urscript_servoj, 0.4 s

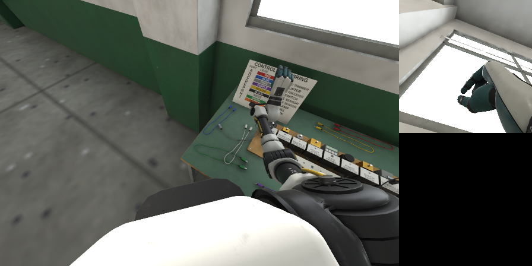R joints 24 26 56 33 60 -13, 577 -534 377, 87 -43 25, -23 10 97, 0, tips 15 37 125, 16 56 125, 6 43 74, -10 40 66, -21 39 60. Torso joints 433. Base. Head -12 57. Camera 61 -20 762, 52 -11 -84, -21 -98 0
servoj([0.4135, 0.4565, 0.9767, 0.5676, 1.0485, -0.2303])
rq_move(255)
set_thumb([0.015, 0.037, 0.125])
set_index([0.016, 0.056, 0.125])
set_middle([0.006, 0.043, 0.074])
set_ring([-0.010, 0.040, 0.066])
set_little([-0.021, 0.039, 0.060])
set_torso([0.433])
set_base([0.000, 0.000, 0.0000])
set_head([-0.2154, 1.0018])

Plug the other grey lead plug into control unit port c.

servoj([0.3077, 0.4764, 0.9629, 0.2637, 1.0453, -0.1263])
set_little([-0.020, 0.039, 0.060])
set_base([0.000, 0.000, -0.0001])
